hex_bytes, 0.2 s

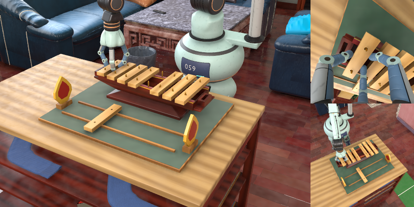R -156 592 1348, 0 100 1, 85 1 -52, 40, tips 0 -34 146, 20 15 144, -19 15 144. Base. Camera 711, 0 49 87, 100 -1 0

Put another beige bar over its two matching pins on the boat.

7F280174E800800800B4D80081F80A7F37F080280E7F2801800800800
